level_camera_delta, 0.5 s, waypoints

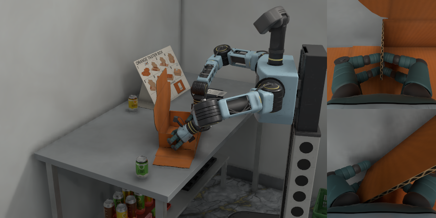R 175 921 1947, 0 100 1, -79 0 -61, 32, tips 19 -27 111, 19 22 109, -19 27 111, -19 -26 110. L 17 901 1737, -74 65 15, 21 0 98, 0, tips 19 7 106, 19 -6 104, -19 -7 110, -19 8 110. Base. Camera 922, 0 38 92, 100 0 0

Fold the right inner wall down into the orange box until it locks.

R500501503500502498491t500500500i500491500m500500500r500500499 L499503500500499499500t500493496i500510492m500508494r500495497 B500500500
